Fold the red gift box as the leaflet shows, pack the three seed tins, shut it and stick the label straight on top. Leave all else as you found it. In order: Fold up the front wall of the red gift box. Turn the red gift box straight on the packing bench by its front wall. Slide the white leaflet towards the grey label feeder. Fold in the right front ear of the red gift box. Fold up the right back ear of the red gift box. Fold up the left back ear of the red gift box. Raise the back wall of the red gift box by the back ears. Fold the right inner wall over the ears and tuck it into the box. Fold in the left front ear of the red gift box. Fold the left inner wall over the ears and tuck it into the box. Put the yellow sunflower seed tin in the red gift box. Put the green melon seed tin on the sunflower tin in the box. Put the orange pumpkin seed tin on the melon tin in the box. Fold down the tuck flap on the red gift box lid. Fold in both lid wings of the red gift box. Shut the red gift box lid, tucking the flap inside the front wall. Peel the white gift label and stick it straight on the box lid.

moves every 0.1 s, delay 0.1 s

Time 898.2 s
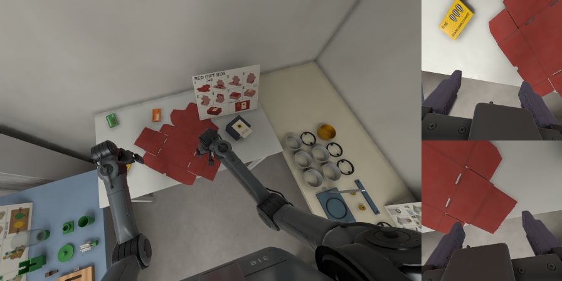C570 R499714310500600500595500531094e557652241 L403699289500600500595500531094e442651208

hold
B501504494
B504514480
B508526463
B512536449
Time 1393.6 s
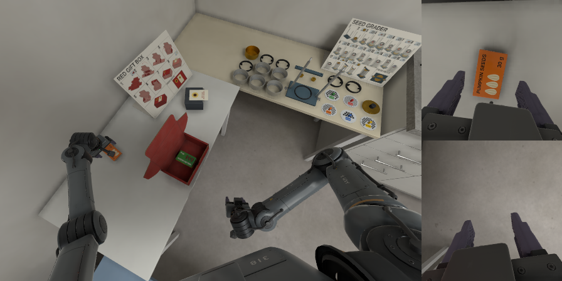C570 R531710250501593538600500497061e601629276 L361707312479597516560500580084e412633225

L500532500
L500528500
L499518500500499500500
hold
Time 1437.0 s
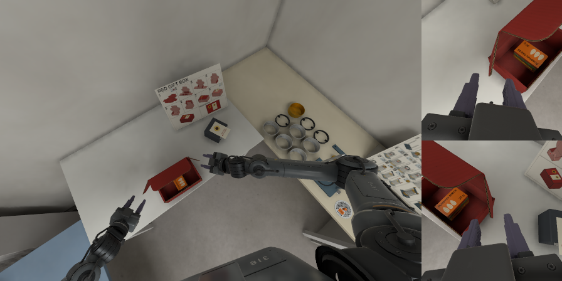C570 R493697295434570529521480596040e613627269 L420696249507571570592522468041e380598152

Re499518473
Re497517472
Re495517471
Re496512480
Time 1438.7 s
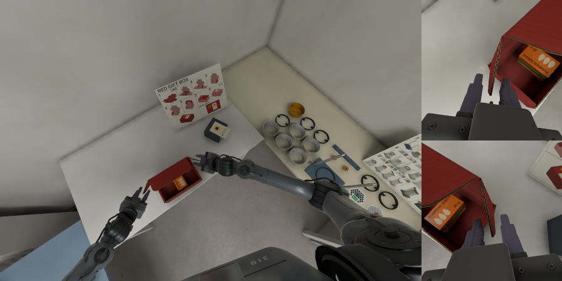C570 R483707299435569530524482595030e600644253 L421707260506571570592523468030e388614154

L500500500
hold
L501500501500499499500
R499498501498504499500 L503499501499493497500
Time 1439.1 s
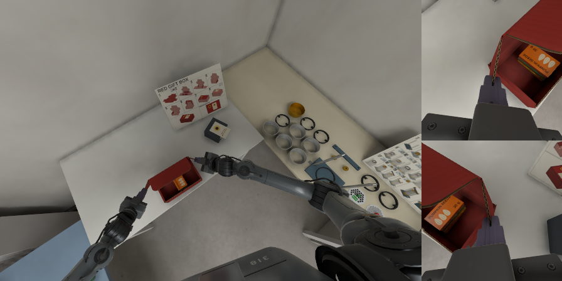C570 R482707299435569531525482595002e600644252 L421707260506571570592523468002e388614154

R497497500495508498500 L505498502497486495500
R496497500494509498500 L506498503497483494500
R495497500494509498500 L506498503497483494500
R495497499494510499500 L506498503497483494500
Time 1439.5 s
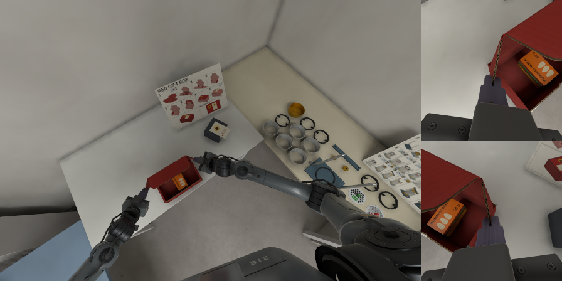C570 R482707299439572532532486594002e597646251 L422706260500573568597517482002e391618153

R495498498495511499500 L506498503498483495500
R494498497496513499500 L507498504498483495500
R494498496496515500500 L507499504498482495500
R493498495496516500500 L508499504499482496500
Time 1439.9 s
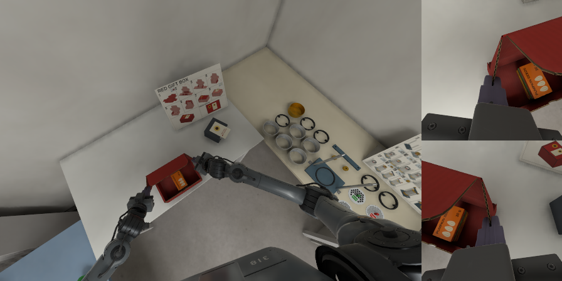C570 R479705298447577536550494587002e592648248 L425705262487577563599507511002e399626152

R494499495497517501500 L509499504500482497500e525522505
R494501494499517502500 L509500504502483498500
R494502493500517503500 L509501503504483499500
R495503491502517505500 L510503501506483500500
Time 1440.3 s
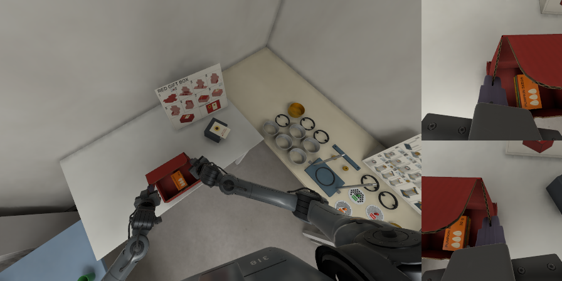C570 R477705296457578546571498571002e586651244 L429705263474578558592502538002e410636154

R496504490504516506500 L510505500508484501500
R498506489506513507500 L510507498510488503500
R501509489509509508500 L509509494511491505500
R504512488512504509500e500502490 L508511491514495507500
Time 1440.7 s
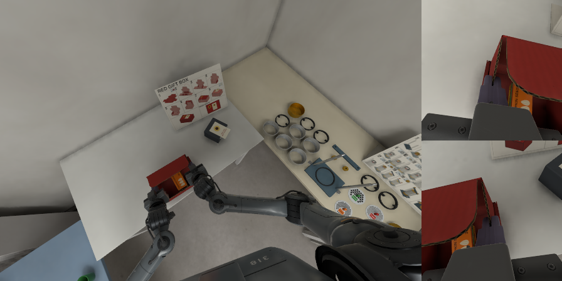C570 R475707292463572559585501553002e579652242 L432707264460572557582499558002e426645157

R506514489514501510500 L508514490515499509500
R506515491515499510500 L506515491515501510500
R506516491516499509500 L505516491515501510500
R506517493516498509500 L504516492515502511500
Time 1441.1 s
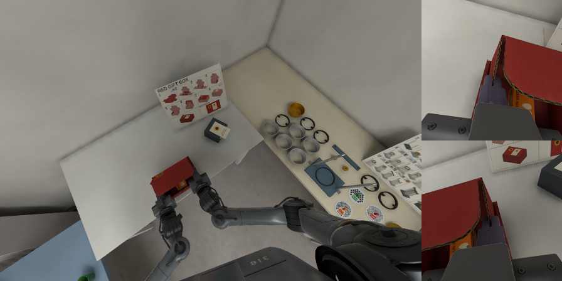C570 R477713287456550574587504549002e579653237 L436713260448550569579496562002e435647156

R506517494516497508500 L503516493514503512500
R506517496516496506500 L501515494512504512500e530507510
R506516497515495504500 L500514494510505512500e533506509
R504510497509497502500 L501509495506503507500e522503506
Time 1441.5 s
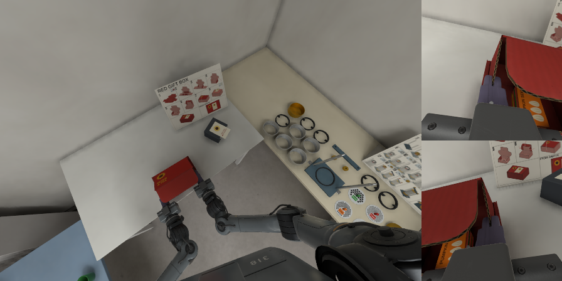C570 R480720285447524581584502554002e572654231 L437720256445523580582499557002e446651160

L501503498502501502500
R500501500500500500500
hold
hold
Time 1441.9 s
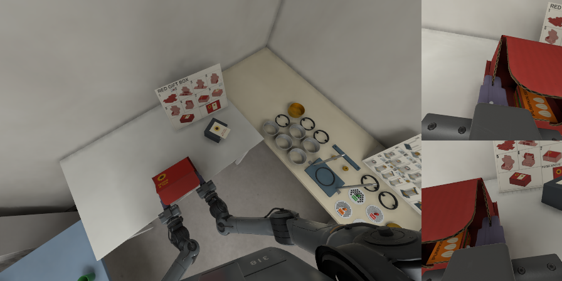C570 R481722284444516582582499557002e567655229 L437723255446516582584501555002e452651162

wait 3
L499499500
hold
hold
R499501500500500500522
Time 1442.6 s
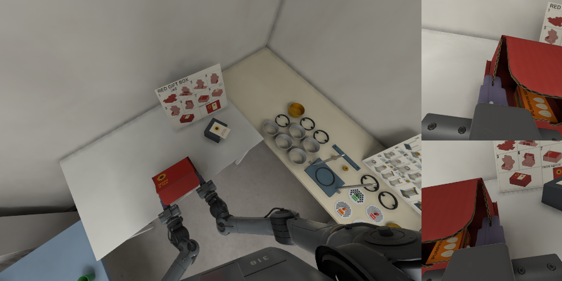C570 R481722284444516581582499557002e567655229 L437723255446516583584502555002e451651162

hold
hold
R500500500
L500500500
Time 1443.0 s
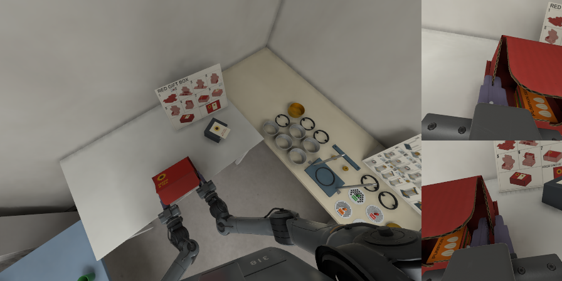C570 R481723284444516581582499557020e567655229 L437722255446516582584502555002e451651162

hold
R501500499
R507498489
R514496479
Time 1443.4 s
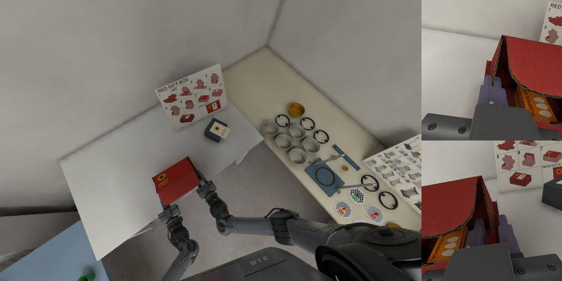C570 R481722284444516581582499557024e567655229 L437723255446516582584502555002e451651162

R518494478500498499500
R518493484499496498503e532498507
R518491494499492497500e539495520
R518490501499489495504
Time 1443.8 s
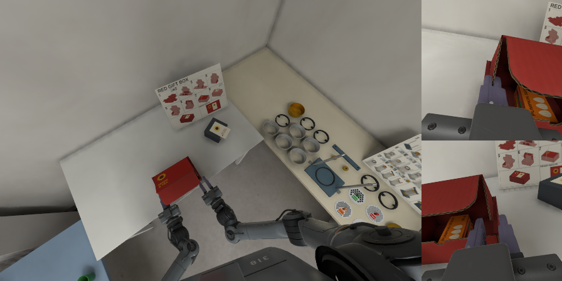C570 R489720275441518579580498560024e578654228 L437723255446516582584502555002e451651162

R519489508498486493500
R518488511498483493500
R518487513498482493500
R515488512498482493506
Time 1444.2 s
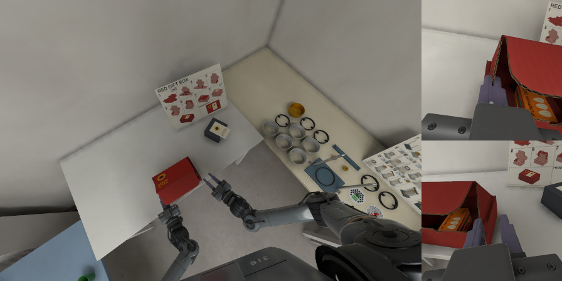C570 R496715278429525566567493574028e599647243 L437723255446516582584502555002e451651162

R510489509497482493500
R504489506497482492504
R499489504498483492500e515472533
R494490502498483493505
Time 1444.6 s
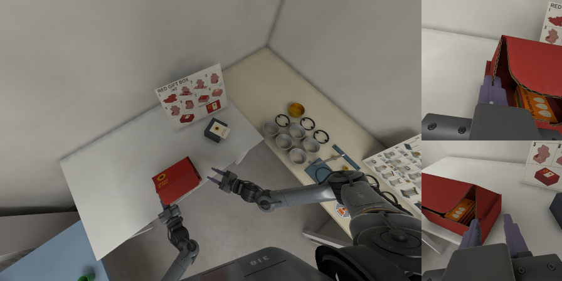C570 R501709282417538542541489591038e613634259 L437723255446516582584501555002e451651162

R491491501497482493500
R491490499497482493505
R491490499497482492500
R491491499497482492505
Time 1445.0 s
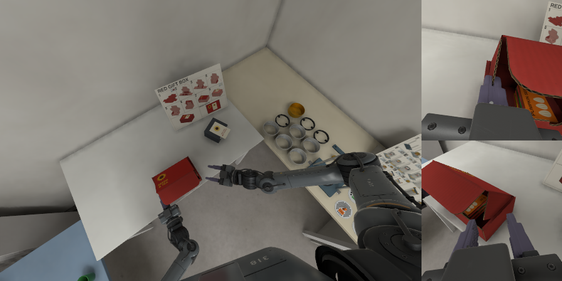C570 R497705282414548518515489598048e615624271 L437722255446516582584501555002e451651162

R491490500497483493500
R491490499497483493505
R491490500497482492500
R492490500497482492505e481482526
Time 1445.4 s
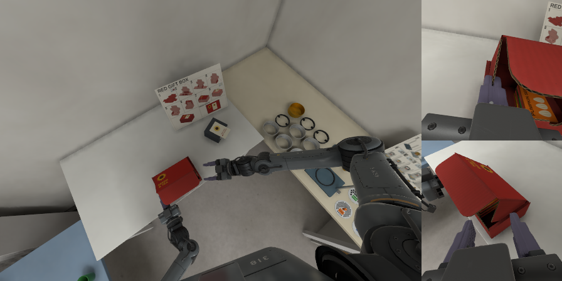C570 R494701281419558494488493599058e612616281 L437722255446516582584502555002e451651162

R493490500498483492500e478482526
R493490500498483492504
R491491499497483493500
R489491498497484493503
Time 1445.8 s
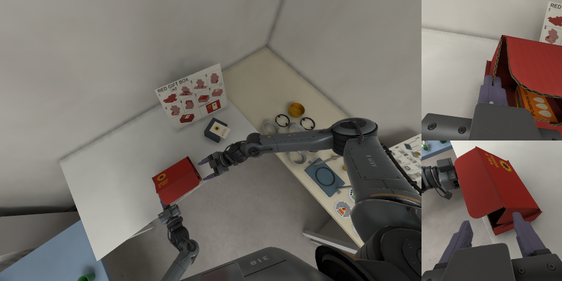C570 R491696281431566472462499593067e603609292 L437722255446516582584502555002e451651162

R482494494498487494500
R474496490499491496500
R464500484499494498500
R457503482
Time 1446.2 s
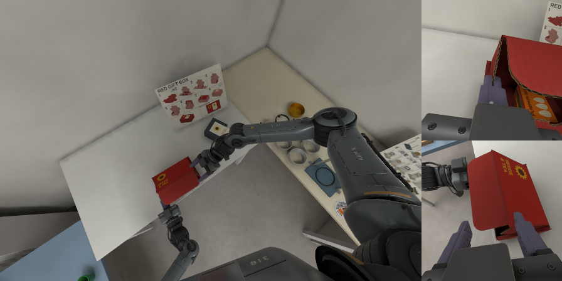C570 R482694278442570459447505584070e589606299 L437722255446516582584502555002e451651162

R456506480e459511500
R460510481500500499500
R467515484
R475517486
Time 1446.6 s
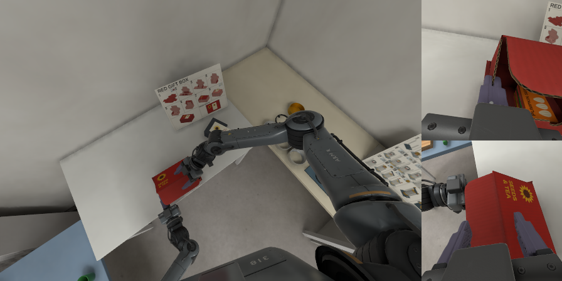C570 R463698269443571458445506583070e571611298 L437723255446516582584502555002e451651162

R487511491
R497504497
hold
hold
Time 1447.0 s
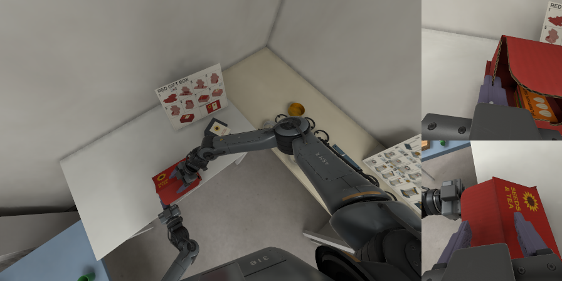C570 R459702266443571458445506584070e564615296 L437722255446516582584502555002e451651162

R499504500498500499500
R499508501496499497500 L500500500501500500522
R499506501496499498500
hold
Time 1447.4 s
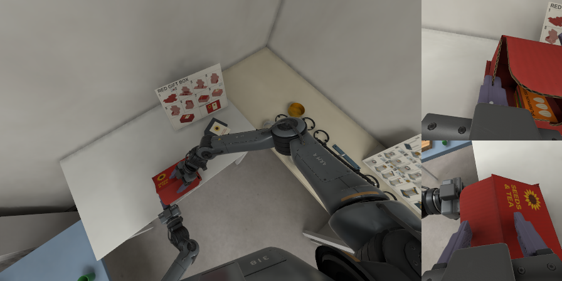C570 R458704266445570455445510583070e562616295 L437723255446516582584501555002e451651162

hold
hold
hold
L501500498
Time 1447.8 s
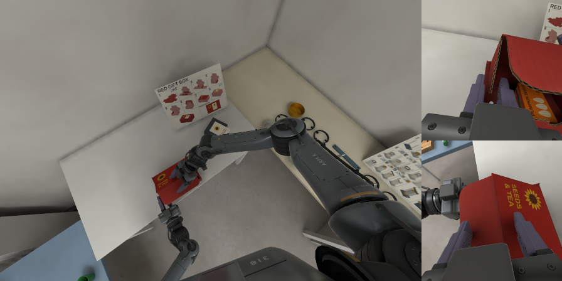C570 R458704267445570454445511583070e561616295 L437722255446515583584501555024e451651162

L507498489
L512496480
L512496476499501499500
L506495477498501497503
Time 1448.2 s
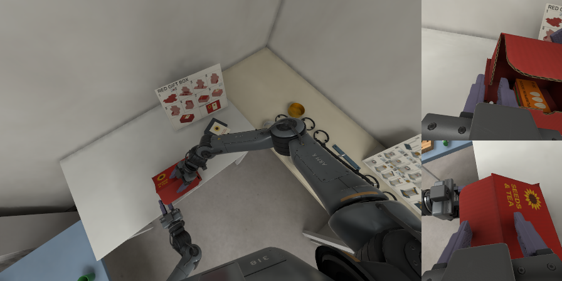C570 R458704267445570454445511583070e561616295 L441721249446516583584501555024e452650159

L494496480497501494500
L484497483495501491506
L475496487493502488500
L471497492492503485505
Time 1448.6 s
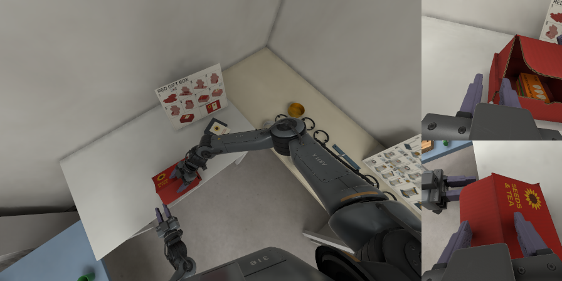C570 R458704267445570454445511583070e561616295 L437720241450527582584495553030e444646148

L472498501492503485500
L476500510492502485506
L480502519492502484500
L482502524492503484506
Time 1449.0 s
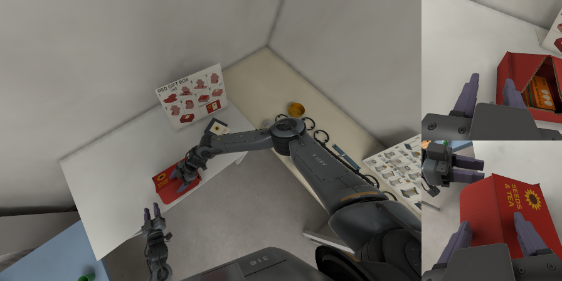C570 R458704267445570454445511583070e561616295 L426719242461547579583481552041e425637142

L483502527492503485500
L486504527492503485503
L497509526493502488500
L507514524495501492500
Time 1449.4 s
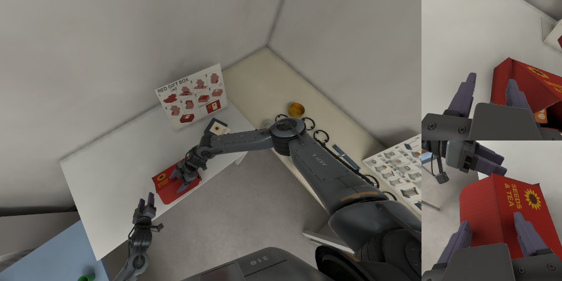C570 R458704267445570454445511583070e561616295 L419721254477563574580469551050e410632147

R502502499502500500500 L512518516
R502504499503500502500 L509519508499501498500
R501505498504500503500 L505515502
R500506499506500503500 L502509501500500500500
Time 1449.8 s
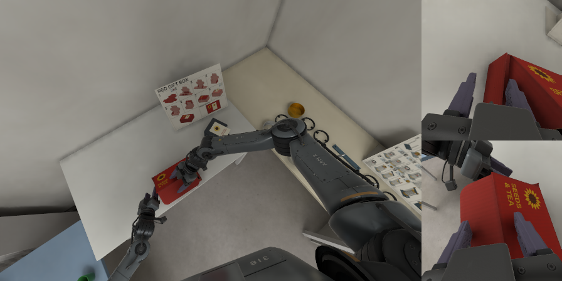C570 R459705266444570456445508583070e562616295 L423728260481566572578466552050e412637153

R500506501507500504500 L501507500
R500507503507500504500
R499507505507500505500
R497508506506500505500
